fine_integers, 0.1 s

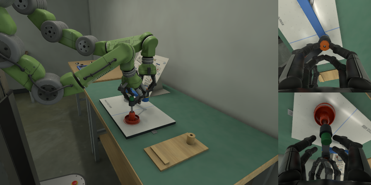R 532 -95 133, 28 25 -92, -65 76 1, 44, tips 19 -30 147, 18 30 146, -18 30 147, -18 -29 146. L 609 -39 145, 0 0 -100, 99 -15 0, 19, tips 19 17 146, 18 -18 146, -18 -5 142, -18 5 142. Base. Camera 311 -795 461, 30 88 -38, 95 -31 2
53187,-9482,13285,-9662,25970,1985,4365,1876,-2994,14675,1842,2971,14624,-1842,2967,14652,-1842,-2945,14635,60939,-3898,14509,23818,20466,-52,1862,1861,1675,14591,1842,-1787,14575,-1842,-539,14190,-1842,458,14215,0,0,0

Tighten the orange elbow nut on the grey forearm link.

53152,-9463,13302,-9663,25970,1976,4413,1880,-2987,14674,1842,2982,14617,-1842,2981,14601,-1842,-2971,14605,60790,-3910,14605,24614,19524,-60,356,1795,-737,13391,1842,1619,12768,-1842,1712,12837,-1842,-1802,12853,8,3,-1
